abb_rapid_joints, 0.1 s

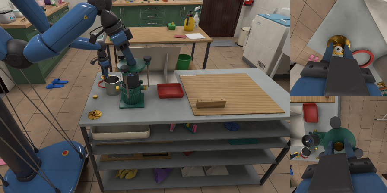R joints -14 34 89 0 -100 0, 671 -72 387, 38 10 -92, 24 -97 0, 36. L joints 36 17 52 0 -69 0, 421 463 19, 0 0 -100, 59 -81 0, 35. Torso joints 845. Base. Camera 729 -718 682, -1 80 -59, 100 0 -1
T_ROB_R: MoveAbsJ [-13.5,34.1,89.1,0.4,-100.1,-0.3], vmax, fine, tool0;
T_ROB_R: g_MoveTo 35.5;
T_ROB_L: MoveAbsJ [36.0,16.6,52.2,0.0,-68.9,-0.2], vmax, fine, tool0;
T_ROB_L: g_MoveTo 35.4;
Set_torso [845.0];
Set_base [0.0,0.0,0.0];

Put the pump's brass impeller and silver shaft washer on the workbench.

T_ROB_R: MoveAbsJ [-13.6,34.1,89.6,0.4,-100.4,-0.2], vmax, fine, tool0;
T_ROB_R: g_MoveTo 0.0;
T_ROB_L: MoveAbsJ [36.1,16.4,52.4,0.0,-68.9,-0.2], vmax, fine, tool0;
T_ROB_L: g_MoveTo 35.5;
